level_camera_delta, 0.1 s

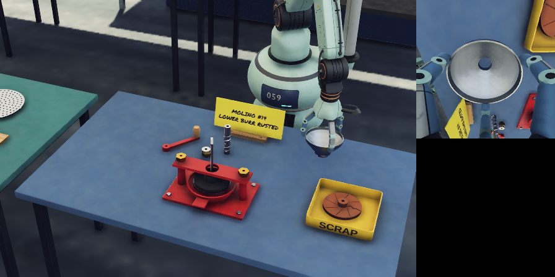R 383 1141 1657, 0 100 0, -78 0 -62, 118, tips 0 -69 148, 57 33 147, -58 33 147. Base. Camera 2047, 0 57 82, 100 0 0

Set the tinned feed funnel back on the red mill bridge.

R475452490500500500485t500509501i486493501m514493501 B500500500
